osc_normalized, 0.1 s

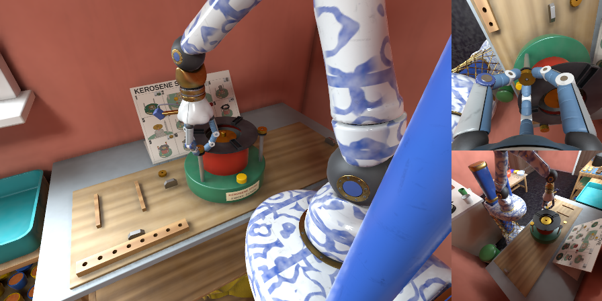R 421 158 986, 0 0 -100, 69 -73 0, 22, tips 0 -19 146, 18 7 146, -17 9 146. Base. Camera -107 336 1366, 73 -36 -58, -46 -89 -3

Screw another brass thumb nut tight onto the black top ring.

[0.000, 0.000, 0.000, 0.000, 0.002, -0.216, 0.91, 0.000, 0.019, -0.016, -0.022, -0.012, -0.022, 0.024, -0.011, -0.023, 0.000, 0.000, 0.000]
